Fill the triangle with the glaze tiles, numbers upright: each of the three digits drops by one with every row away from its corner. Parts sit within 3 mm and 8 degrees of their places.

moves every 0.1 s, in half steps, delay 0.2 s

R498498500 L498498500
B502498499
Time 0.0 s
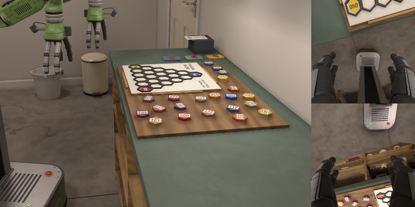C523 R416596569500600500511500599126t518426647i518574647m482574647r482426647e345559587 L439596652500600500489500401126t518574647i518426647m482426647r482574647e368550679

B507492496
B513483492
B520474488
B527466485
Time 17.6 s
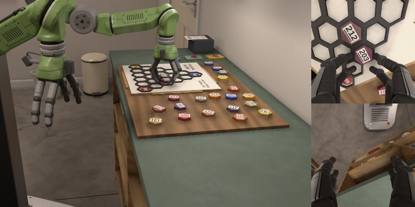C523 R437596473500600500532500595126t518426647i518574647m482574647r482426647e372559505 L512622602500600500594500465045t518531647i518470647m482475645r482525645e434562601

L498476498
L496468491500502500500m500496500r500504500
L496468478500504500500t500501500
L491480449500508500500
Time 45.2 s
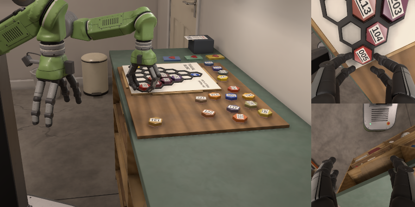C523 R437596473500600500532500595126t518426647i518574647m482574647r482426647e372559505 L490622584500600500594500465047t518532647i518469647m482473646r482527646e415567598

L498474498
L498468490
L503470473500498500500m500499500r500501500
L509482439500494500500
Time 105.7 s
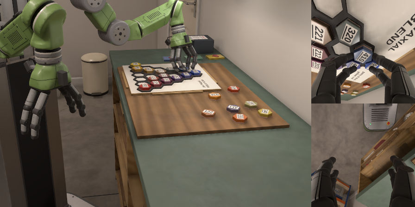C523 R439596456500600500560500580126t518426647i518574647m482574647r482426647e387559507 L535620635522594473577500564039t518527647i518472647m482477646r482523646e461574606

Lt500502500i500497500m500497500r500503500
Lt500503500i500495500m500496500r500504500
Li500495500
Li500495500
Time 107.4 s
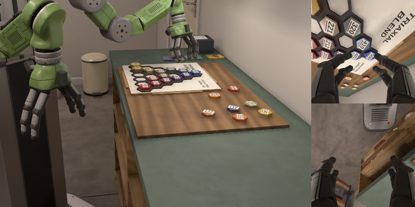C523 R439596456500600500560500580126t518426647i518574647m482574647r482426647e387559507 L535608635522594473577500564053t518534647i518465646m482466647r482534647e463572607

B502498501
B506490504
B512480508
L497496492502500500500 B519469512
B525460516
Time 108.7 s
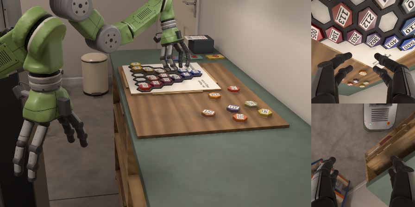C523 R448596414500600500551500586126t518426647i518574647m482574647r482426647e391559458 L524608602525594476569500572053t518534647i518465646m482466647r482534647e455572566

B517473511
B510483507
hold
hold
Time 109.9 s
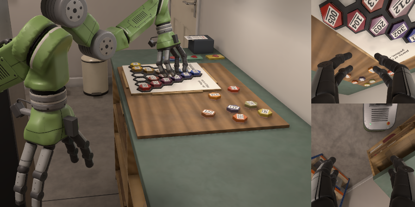C523 R454596396500600500546500589126t518426647i518574647m482574647r482426647e395559437 L520608588526594478565500576053t518534647i518465646m482466647r482534647e453572548

L505500495500504500500
L517500483500508500500
L539502458500520500500
L562506438500530500500
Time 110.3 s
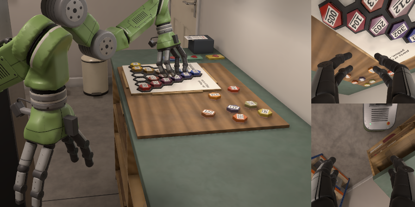C523 R454596396500600500546500589126t518426647i518574647m482574647r482426647e395559437 L521608588526594477566500575053t518534647i518465646m482466647r482534647e454572548

L581508422500538500500
L590510416500544500500
L594510414500546498500
L594510412500546498500
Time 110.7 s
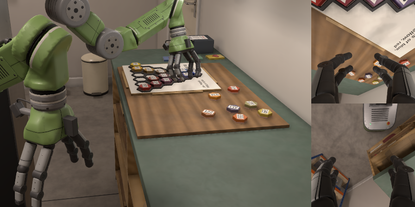C523 R454596396500600500546500589126t518426647i518574647m482574647r482426647e395559437 L533610576520594473580500560053t518534647i518465646m482466647r482534647e461570548

L594512412500544498500
L592514412500544498500
L585516419500540498500
L571518432500534498500
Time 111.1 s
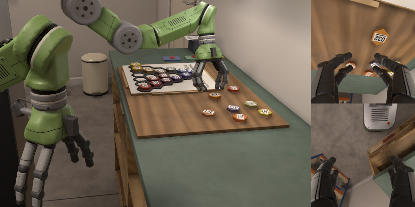C523 R454596396500600500546500589126t518426647i518574647m482574647r482426647e395559437 L553613557510594467595501530053t518534647i518465646m482466647r482534647e477564547

L547520455500524498500
L524518475500512498500
L507512493500504498500
L500504498
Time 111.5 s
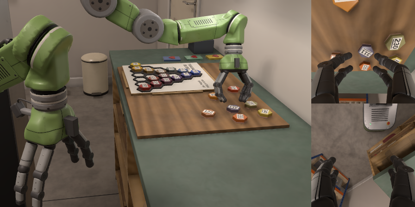C523 R454596396500600500546500589126t518426647i518574647m482574647r482426647e394559437 L568617544501594466600501507053t518534647i518465646m482466647r482534647e493555544

hold
hold
hold
hold
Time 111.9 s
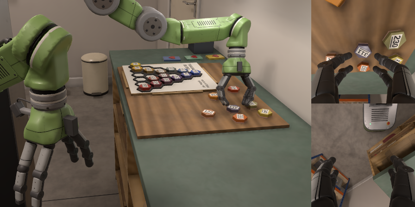C523 R454596396500600500546500589126t518426647i518574647m482574647r482426647e394559437 L570619542500594465600501503053t518534647i518465646m482466647r482534647e495554544

hold
L496498501
hold
hold
L495512497
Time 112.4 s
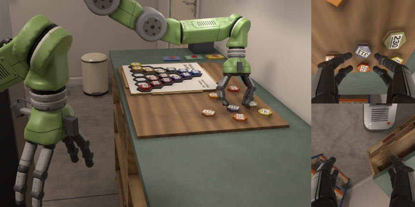C523 R454596396500600500546500589126t518426647i518574647m482574647r482426647e394559437 L570619542500594465600501503053t518534647i518465646m482466647r482534647e495554544

L495524497500502498500
L495522497
L498512498t500497500i500503500m500503500r500497500
Lt500495500i500505500m500505500r500495500
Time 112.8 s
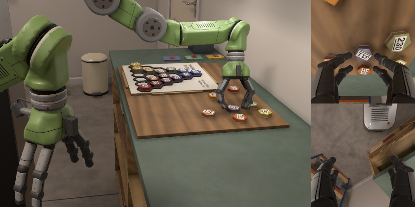C523 R454596396500600500546500589126t518426647i518574647m482574647r482426647e395559437 L569623542501594465600500502053t518534647i518465646m482466647r482534647e495554544

Lt500495500m500505500r500495500
Lt500499500i500501500m500501500r500499500
Lt500497499i500505499m500505499r500495499
Lr500496499
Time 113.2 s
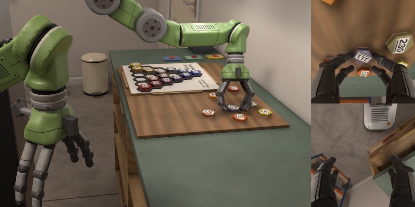C523 R454596396500600500546500589126t518426647i518574647m482574647r482426647e394559437 L569624542501594465600500502046t518530647i518468647m482470647r482530647e495555544

Lt500495499i500506499m500505499r500495499
Li500506499
hold
L498486498m500501500
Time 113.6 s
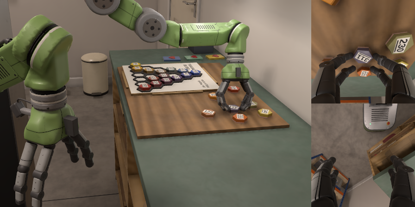C523 R454596396500600500546500589126t518426647i518574647m482574647r482426647e394559437 L569624541501594465600500502045t518530646i518469646m482474646r482526646e494555544

L496474501r500499500
L493462507500494500500
L486458521500484500500
L473458550500462500500
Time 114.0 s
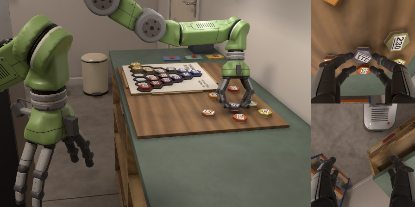C523 R454596396500600500546500589126t518426647i518574647m482574647r482426647e394559437 L569622542501594465600500502045t518530646i518469646m482475646r482525646e494555544

L458468579500440502500
L447480601500424502500
L443492612500416500500
L440498617500414500500
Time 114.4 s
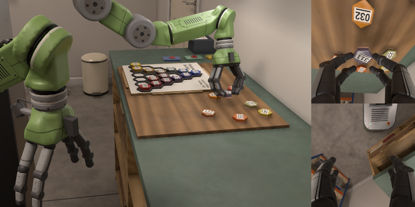C523 R454596396500600500546500589126t518426647i518574647m482574647r482426647e394559437 L563613554512594468594500535045t518530647i518469646m482476646r482524646e486560547

L438500619500412500500
L438500619500412500500
L438500619500412502500
L437498621500412502500
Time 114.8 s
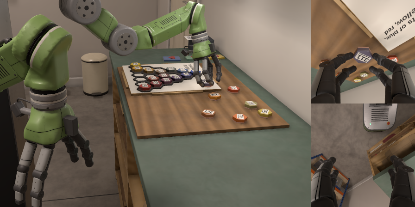C523 R454596396500600500546500589126t518426647i518574647m482574647r482426647e395559437 L552613580530594481554500584045t518530647i518469646m482476646r482524646e471568550

L435498622502412500500
L433500622502412502500
L433500620500414502500
L439502609500420500500
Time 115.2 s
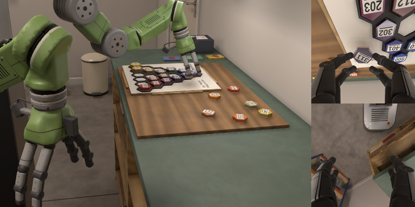C523 R454596396500600500546500589126t518426647i518574647m482574647r482426647e395559437 L538613606535594502492500600045t518530647i518469646m482476646r482524646e462571553

L446506593502432500500
L463504564502454502500
L479504532502474502500
L492506510
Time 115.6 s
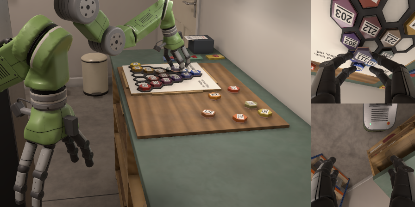C523 R454596396500600500546500589126t518426647i518574647m482574647r482426647e395559437 L527614627529594518445501584045t518530647i518469646m482476646r482524646e460571558

L496506501
L498506498500500500500
hold
L498500500
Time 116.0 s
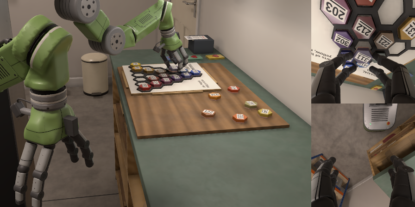C523 R454596396500600500546500589126t518426647i518574647m482574647r482426647e395559437 L525616632526594522436500577045t518530647i518469646m482476646r482524646e460570559

hold
hold
hold
L497502496500502500500
L495508497500504500500
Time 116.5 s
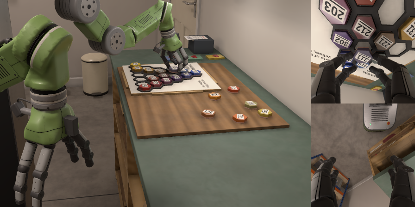C523 R454596396500600500546500589126t518426647i518574647m482574647r482426647e395559437 L525616632526594522436500576045t518530647i518469646m482476646r482524646e460570559

L496514499
L496514499t500497500i500505500
L498510498t500499500i500502500
L498506498t500501500i500499500m500499500r500501500
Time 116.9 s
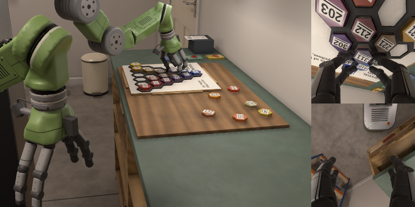C523 R454596396500600500546500589126t518426647i518574647m482574647r482426647e395559437 L525619631527594522437500578045t518530647i518469646m482476646r482524646e460571559

L498502498t500501500i500499500m500498500r500502500
Lt500502500i500498500m500497500r500503500
Lt500502500i500496500m500497500r500503500
Lt500503500m500497500r500503500
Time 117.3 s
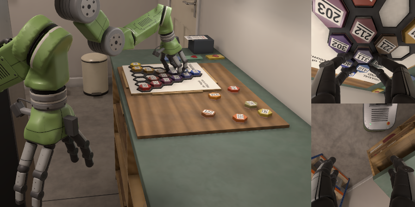C523 R454596396500600500546500589126t518426647i518574647m482574647r482426647e395559437 L525620631527594522437500578047t518531647i518469647m482475646r482525646e459571559

Li500495500
L498500498i500494500
L498496498t500502500i500493500m500499500r500501500
L498486498i500493500
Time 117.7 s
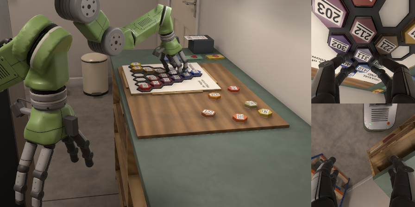C523 R454596396500600500546500589126t518426647i518574647m482574647r482426647e395559437 L524620631527594522437500578050t518534647i518468646m482472646r482528646e459571559

L500476498t500502499i500494500
L507468493t500500499i500497500m500499500r500501500
L521468484500502500500t500499500i500503500m500496500r500504500
L549478467500504500500i500505500r500505500
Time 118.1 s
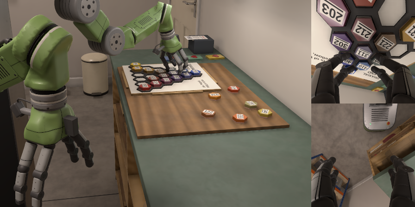C523 R454596396500600500546500589126t518426647i518574647m482574647r482426647e395559437 L525617631527594522437500578058t518535646i518461646m482471646r482529646e460571559

L577490451500506500500m500496501r500504501
L596498436500506500500
L605498430500508498500
L609498427500508498500
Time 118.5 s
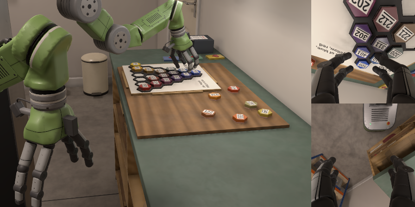C523 R454596396500600500546500589126t518426647i518574647m482574647r482426647e395559437 L537614623527594521439500580053t518534647i518465646m482467646r482533646e464569558

L607498428500508498500
L607498428500508498500
L605502428500508498500
L596508434500508500500
